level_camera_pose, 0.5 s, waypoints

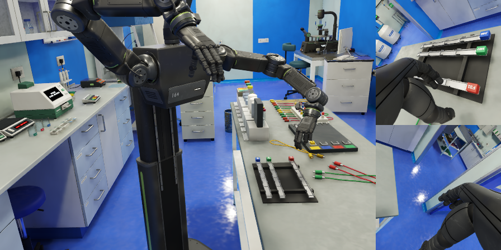R 34 131 760, 0 100 0, 67 0 -74, 81, tips 13 -10 103, 18 89 104, 3 90 105, -11 90 102, -24 88 86. L 434 516 1196, 2 100 1, 69 -2 73, 42, tips 13 -12 105, 20 -67 105, 6 -67 105, -9 -34 55, -18 -33 50. Base. Camera 614, -2 32 95, 100 6 0
R508533440500600500567500426081t500500500i500500500m500500500r500500500l500500500 L608629549502600501569498573042t500500500i500500500m500500500r500500500l500500500 B500500500

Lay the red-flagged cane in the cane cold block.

L599629525505600500599495513043m500499500
